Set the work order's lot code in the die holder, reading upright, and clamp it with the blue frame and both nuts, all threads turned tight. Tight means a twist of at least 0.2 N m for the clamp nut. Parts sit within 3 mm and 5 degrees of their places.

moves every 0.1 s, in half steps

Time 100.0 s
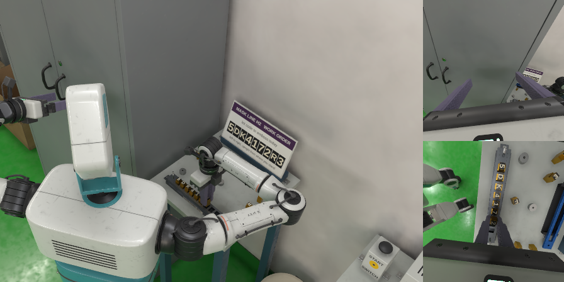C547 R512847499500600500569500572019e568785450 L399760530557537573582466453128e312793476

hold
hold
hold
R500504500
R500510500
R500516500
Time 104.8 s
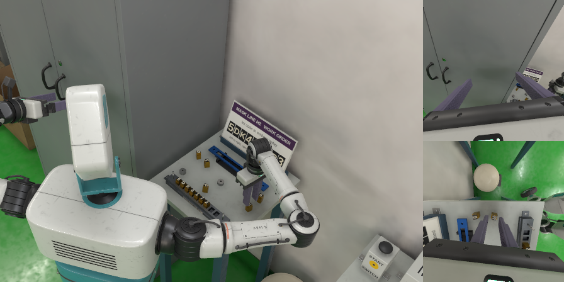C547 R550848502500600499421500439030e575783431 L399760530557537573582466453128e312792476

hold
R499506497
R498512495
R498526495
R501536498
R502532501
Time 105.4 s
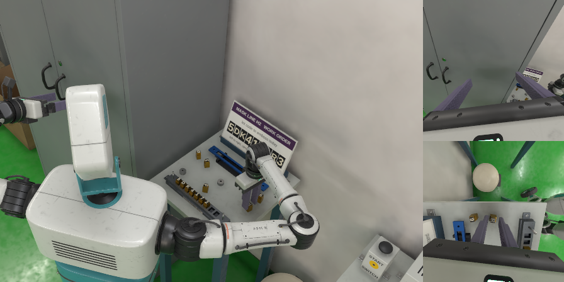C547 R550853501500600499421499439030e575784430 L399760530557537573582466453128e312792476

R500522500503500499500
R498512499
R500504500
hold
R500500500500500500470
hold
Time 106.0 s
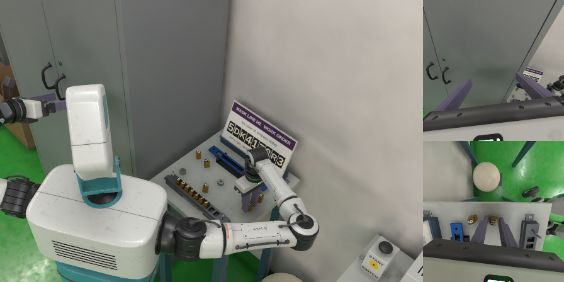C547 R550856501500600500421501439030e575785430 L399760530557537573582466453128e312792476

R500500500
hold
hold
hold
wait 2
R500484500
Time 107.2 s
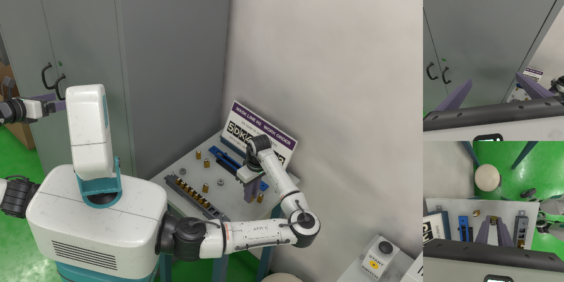C547 R549842501500600500425500434019e575782430 L399760530557537573582466453128e312792476

R484488498500454500500
R476496495500432500500e499496504
R470500495500416500500e500492506
R466502493500408500500
R466500493500406500500
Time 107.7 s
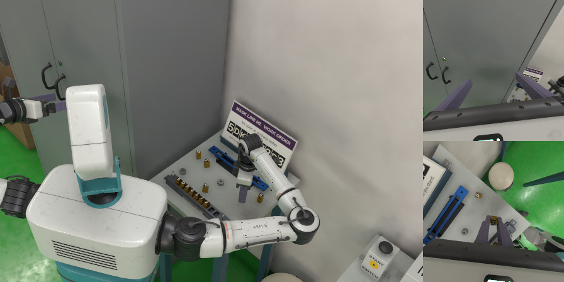C547 R542841499500600500488500401019e575781432 L399760530557537573582466453128e312792476

R466498493500406500500
R466500493500404500500
R466500493499404502500
R466500493499404502500
R466500493500404500500
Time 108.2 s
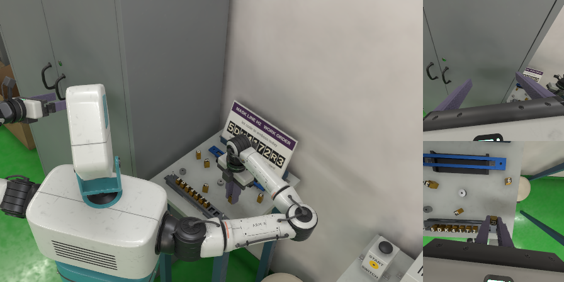C547 R532841498500600500572500430019e574782435 L399760530557537573582466453128e312792476

R466500493500406500500
R466500493500406500500e494496517
R466500493500404500500e497494514
R466500493499404502500
R466498493499404502500
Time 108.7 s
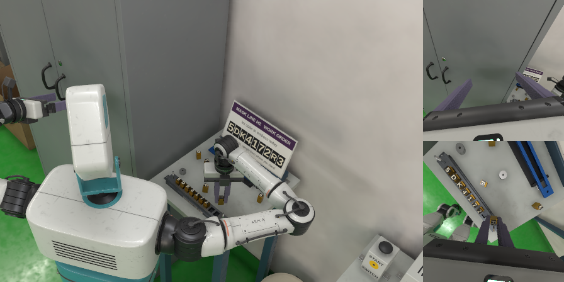C547 R523841496500600500599500514019e572782440 L399760530557537573582466453128e312792476

R468498494500406500500
R471500493500416500500
R476502495500430500500
R484510498499454502500
R492518499499476502500
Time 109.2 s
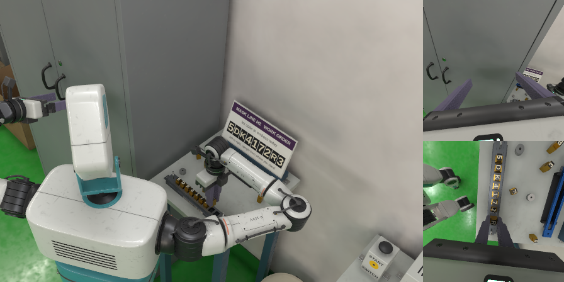C547 R516843495500600500571500570019e571783444 L399760530557537573582466453128e312792476

R498524499500490500500
R498526499
R500522500
R500512500
hold
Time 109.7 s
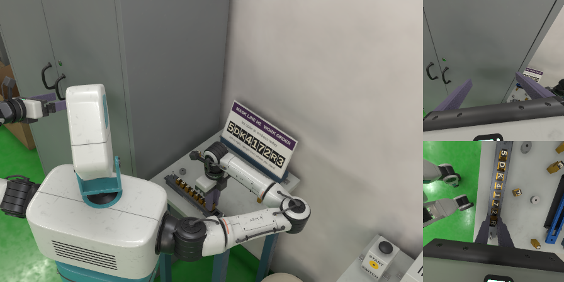C547 R516848495500600500569500572019e571786444 L399760530557537573582466453128e312792476

R500500500
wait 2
R500504500
R500510500
R500516500
R500518500500502500500
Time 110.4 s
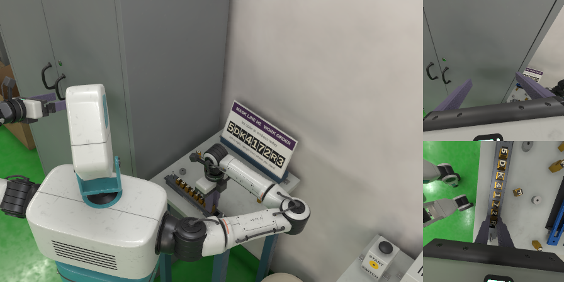C547 R516851495500600500570500572019e571786444 L399760530557537573582466453128e312792476

R500516500
R500512500
hold
hold
R500502500500500500511
hold
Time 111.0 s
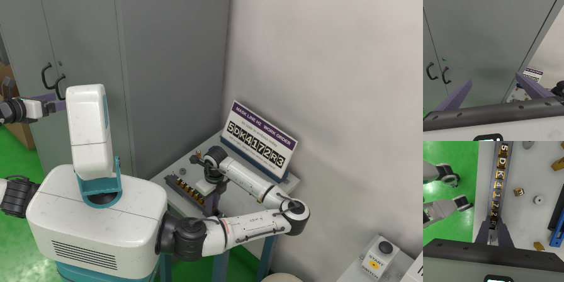C547 R516853495500600500570500571019e571787443 L399760530557537573582466453128e312792476

hold
R500500500
R500496500
R500484500
R500472500
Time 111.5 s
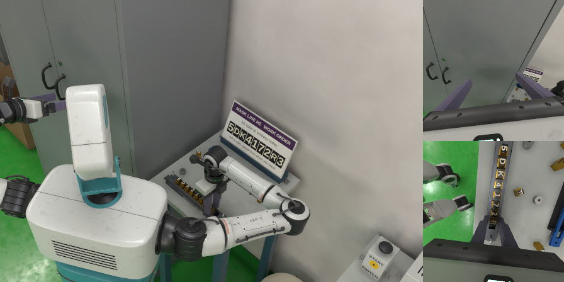C547 R516851495500600500570500571030e571787443 L399760530557537573582466453128e312792476

R499468502500496500500e501482503
R499470508500488500500
R497482525500470500500
R497494542500448500500
R496500556500428500500
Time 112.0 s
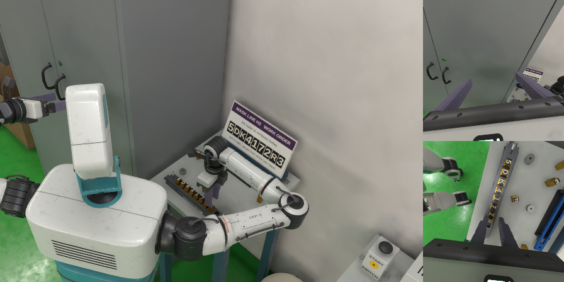C547 R516845500500600500552500586030e569784448 L399760530557537573582466453128e312793476

R494500566500416500500
R492500570500410500500
R492500572501408498500
R494500573503406499500
R494500573502406501500
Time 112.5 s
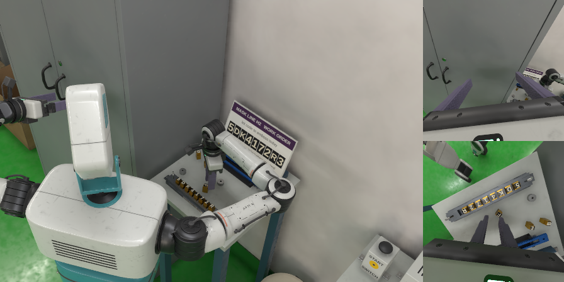C547 R514845519500600500470501595030e561785462 L399760530557537573582466454128e312792476

R492500572502406501500
R492500572502406501500
R494500573501406498500
R494500571501408498500
R493500568502410501500
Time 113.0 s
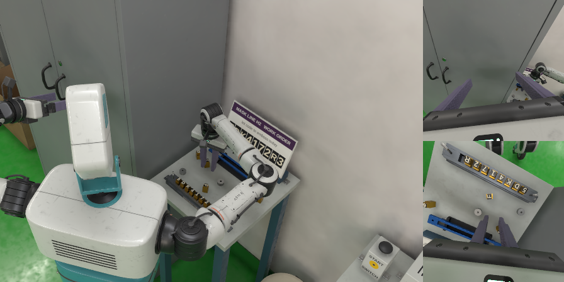C547 R513845539500600499407500537030e549783475 L399760530557537573582466454128e312792476

R495500564502416501500
R495502552503432499500
R495502536503452499500
R498506521503474499500
R501510509
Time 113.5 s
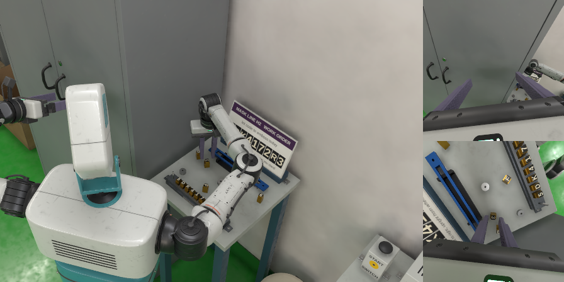C547 R512846552500600500402500482030e539782482 L399760530557537573582466453128e312792476

R502510501500498500500
R500506500
hold
hold
hold
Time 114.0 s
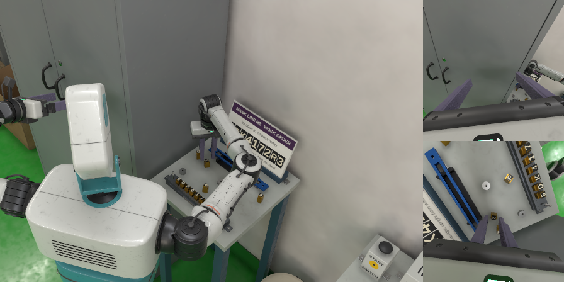C547 R512848552500600500402500482030e539783482 L399760530557537573582466453128e312793476

R501508498
R499518497
R499530497
R499536497
R501530498
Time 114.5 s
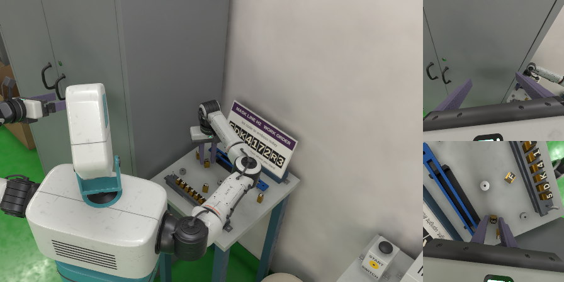C547 R511854551500600500402500482030e539785482 L399760530557537573582466453128e312793476

R501520498
hold
R500502500
R499500502502500501470
hold
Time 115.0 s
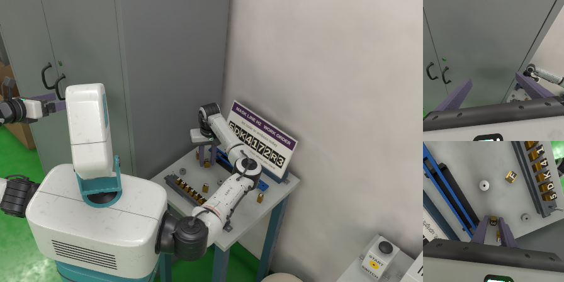C547 R511856551500600500402500482030e540787481 L399760530557537573582466453128e312793476

R500500500
hold
hold
hold
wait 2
R500484500
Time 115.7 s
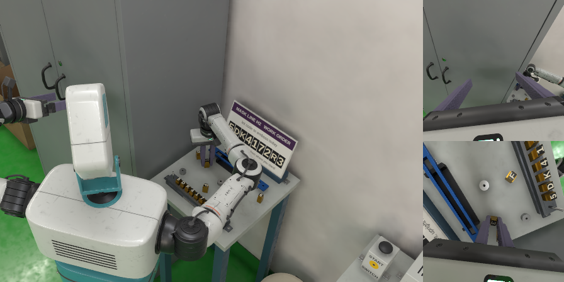C547 R512856551500600500402500482019e540787481 L399760530557537573582466453128e312793476

R500464500
R500440500
R500430496498502499500
R502446490498512499500
R503472480500526500500
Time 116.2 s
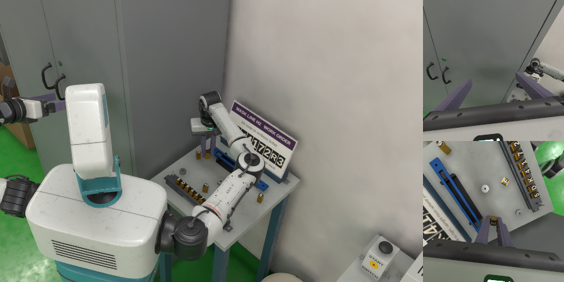C547 R512842550500600500401500488019e541780481 L399760530557537573582466453128e312793476

R507490460500548500500
R510498440500570500500
R511500427499586502500
R513500421499594502500
R514500420497598501500e552502447
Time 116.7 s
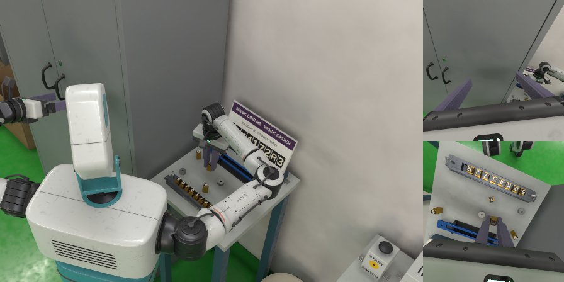C547 R514841534501600501414500551019e554782470 L399760530557537573582466453128e312793476

R512500419497598501500e549500446
R512500419499598502500e545502444
R512502419499598502500e540500445
R514500420497598501500e536500445
R513500421497598501500
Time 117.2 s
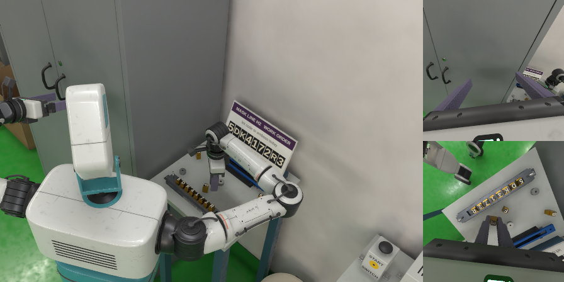C547 R518841509500600501499499600019e566782454 L399760530557537573582466453128e312793476

R513500421499598502500
R512500423499594502500
R510500435497580501500
R509502450498562499500
R505510470498538499500
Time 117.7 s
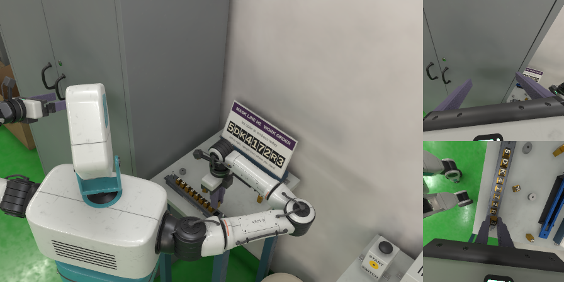C547 R520841493500600501564499577019e573782439 L399760530557537573582466453128e312793476

R502518488500516500500
R501526496
R500528500
R500520500500500500500
R500512500
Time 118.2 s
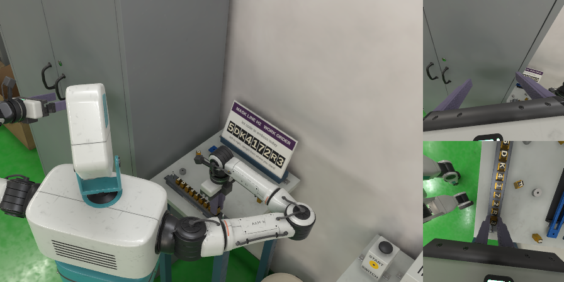C547 R520848491500600500569500572019e573784437 L399760530557537573582466453128e312793476

hold
hold
hold
R500504500
R500510500
R500514500
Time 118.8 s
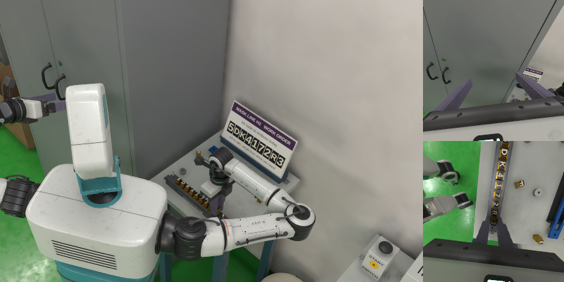C547 R520849491500600500569499572019e573785437 L399760530557537573582466453128e312793476

R498516499
R500514500
R500512500
hold
hold
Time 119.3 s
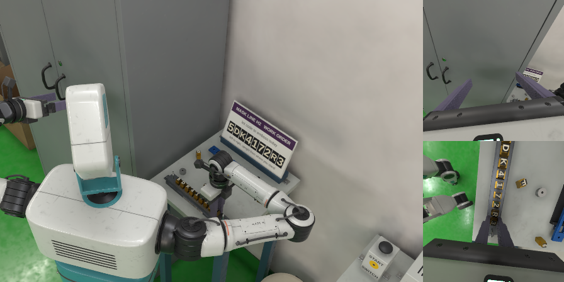C547 R520853491500600500569500572019e573786437 L399760530557537573582466453128e312792476

hold
R499500502500500500511
hold
hold
hold
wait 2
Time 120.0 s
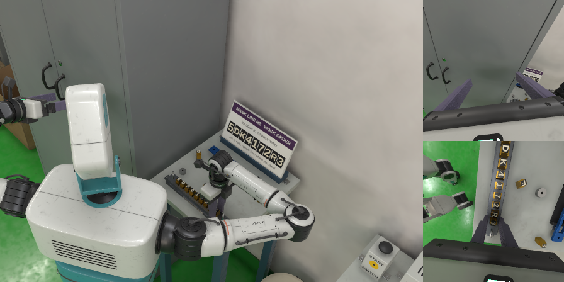C547 R520853491500600500569500572030e573786437 L399760530557537573582466453128e312793476

R501492498
R501478498
R502468505501500503500
R505464515504500506500
R512474535510500512518
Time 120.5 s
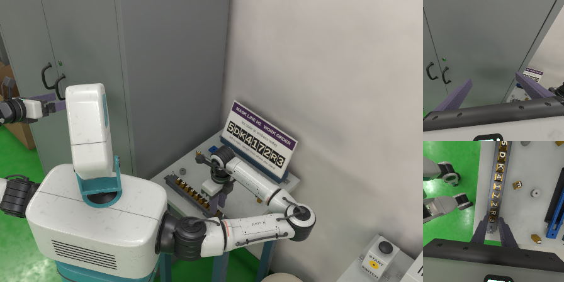C547 R521846492498600502569500572030e573784436 L399760530557537573582466453128e312793476

R522490560518500520500e508492469
R530502584526500527500e509498461
R537504604534500534500e509502461
R544502613536500540500
R547496619538500540500
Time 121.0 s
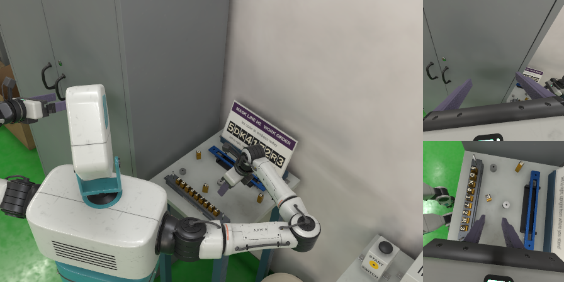C547 R530846516471592526569501572048e575784428 L399760530557537573582466453128e312792475

R545496616539500538500
R543498611537502538500
R538496596531502531500
R530498572526502523500
R519502546518502515500
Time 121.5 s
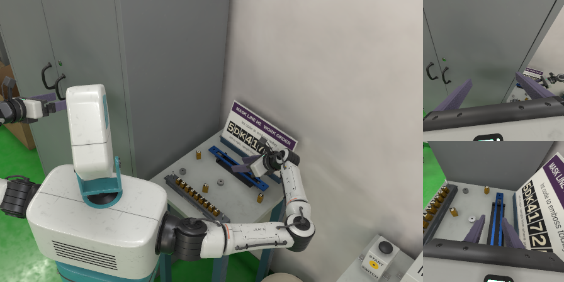C547 R541844541448569550569500572048e573792433 L399760530557537573582466453128e312792475

R508506523
R501510509501500503500
R499514502
R498514499
R500508500
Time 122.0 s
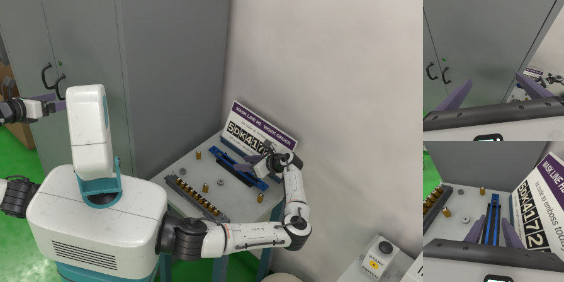C547 R543847546444563554569500572048e572795436 L399760530557537573582466453128e312792475

R500504500
hold
hold
hold
R497508503
R493516506
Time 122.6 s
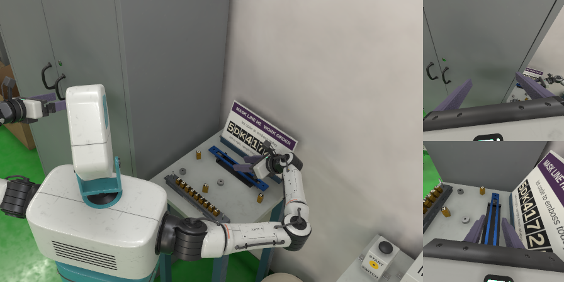C547 R542848546444563554569500572048e572795436 L399760530557537573582466453128e312792475

R490526509
R487530512
R488526510
R493518506
R497510503
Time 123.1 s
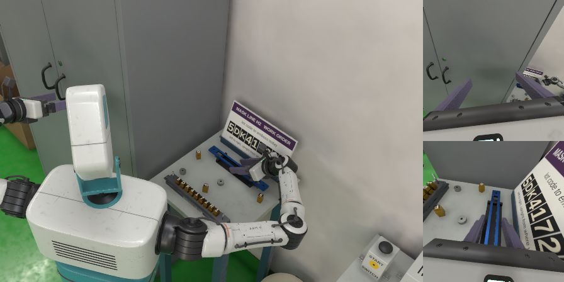C547 R540855548444563554569500572048e570799439 L399760530557537573582466453128e312792475

hold
R500500500
R500500500502500501460
R500500500502500501460
R500500500500500500460
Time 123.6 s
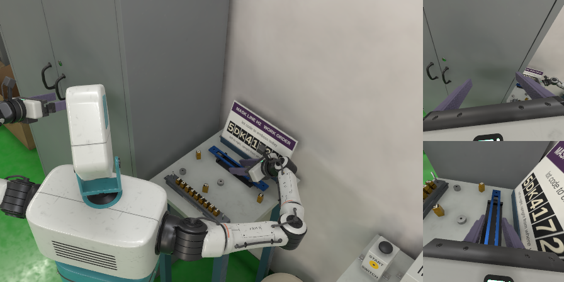C547 R540856549444563554569500572040e570799439 L399760530557537573582466453128e312792475

R500498500500500500460
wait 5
R500500500
hold
hold
R500488500
R500474500
R500454500
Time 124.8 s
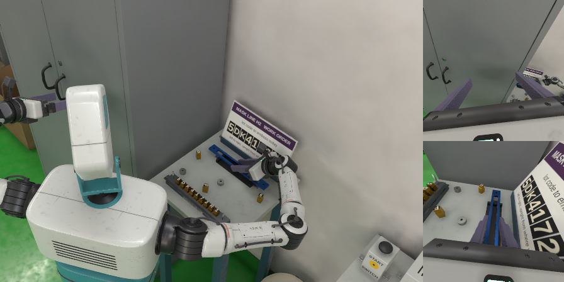C547 R540853549444563554569500572031e570798438 L399760530557537573582466453128e312792475

R499440497
R496442494
R488456487
R474476473
R461490457500500500500
